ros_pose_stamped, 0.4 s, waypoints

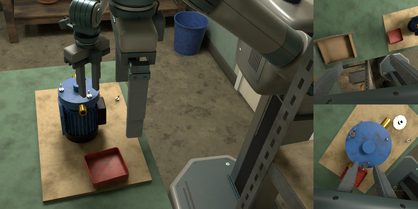R 669 44 1064, 0 0 -100, -82 -58 0, 40. L 620 453 1374, 0 0 -100, 0 -100 0, 128. Camera 698 885 1761, -21 -72 -66, -97 20 9
right_pose: {position: {x: 0.6688, y: 0.0440, z: 1.0636}, orientation: {x: 0.888, y: -0.461, z: 0.001, w: 0.001}}
right_gripper: {position: 0.0400}
left_pose: {position: {x: 0.6202, y: 0.4529, z: 1.3736}, orientation: {x: 1.000, y: -0.001, z: -0.001, w: 0.001}}
left_gripper: {position: 0.1280}

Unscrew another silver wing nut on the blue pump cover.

right_pose: {position: {x: 0.6692, y: 0.0440, z: 1.0423}, orientation: {x: 0.888, y: -0.460, z: 0.001, w: 0.001}}
right_gripper: {position: 0.0000}
left_pose: {position: {x: 0.6206, y: 0.4527, z: 1.3734}, orientation: {x: 1.000, y: -0.001, z: 0.000, w: 0.000}}
